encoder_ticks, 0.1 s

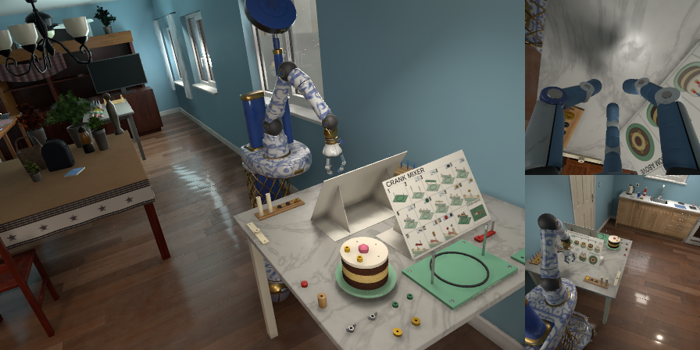R joints -17 23 1 120 -2 37 25, 428 123 133, 0 -1 -100, 100 -8 0, 32, tips 0 -24 147, 21 12 147, -20 12 147. Torso joints 585. Base. Camera 1737 -766 876, -85 33 -41, 42 89 -16
1849,2309,2065,3414,2030,2469,2331,32,0,-24,147,21,12,147,-20,12,147,585,0,0,2048

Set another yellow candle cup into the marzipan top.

1771,2345,2069,3370,2036,2476,2436,31,0,-24,147,20,12,147,-20,12,147,585,0,0,2048
